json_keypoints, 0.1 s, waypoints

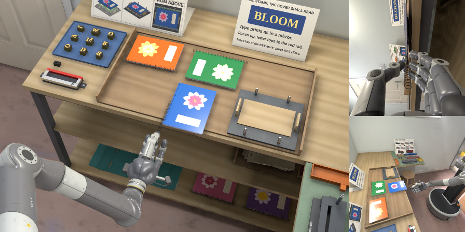R 735 -6 18, 100 2 0, 0 8 -100, 10, tips 0 -17 177, 30 14 178, 0 16 179, -30 14 178. Base. Camera -32 -344 1303, 56 19 -81, 32 -95 -1
{"arm": {"points": [615.1, -7.9, 18.5, 735.2, -6.8, 33.0, 735.0, -4.6, 3.2], "thumb": [0.0, -17.4, 176.5], "index": [30.3, 13.6, 178.3], "middle": [0.0, 15.7, 178.7], "ring": [-30.3, 13.7, 178.2]}, "base": [0.0, 0.0, 0.000]}

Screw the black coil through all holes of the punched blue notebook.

{"arm": {"points": [616.0, -8.4, 18.7, 736.0, -16.4, 29.9, 735.8, 3.0, 8.3], "thumb": [0.0, -17.2, 176.3], "index": [30.3, 6.1, 178.3], "middle": [0.0, 14.9, 178.2], "ring": [-30.3, 7.2, 178.2]}, "base": [-0.4, 0.0, 0.000]}
